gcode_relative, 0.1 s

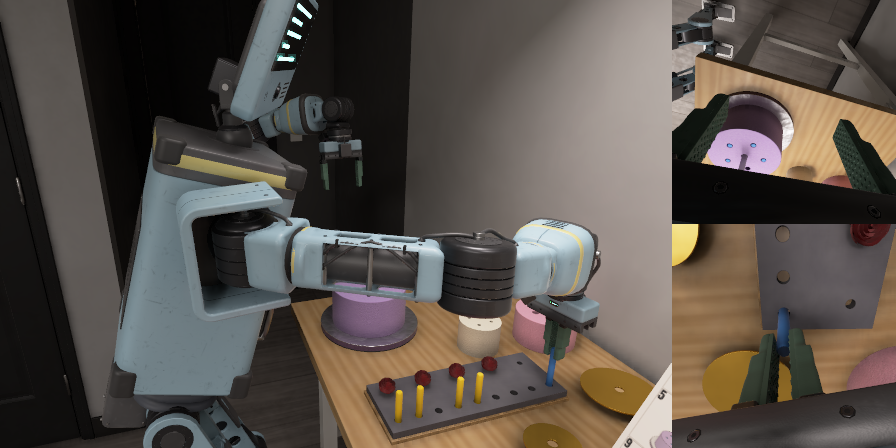R 583 -357 960, 0 0 -100, -14 99 0, 11. L 406 284 1155, 0 -15 -99, 100 0 0, 90. Base. Camera -67 -913 1478, 33 88 -33, 93 -36 -1

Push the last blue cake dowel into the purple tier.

T1 G91 G1 X-1.7 Y2.8 Z11.5 A0.0 B0.0 C0.8 S7.9
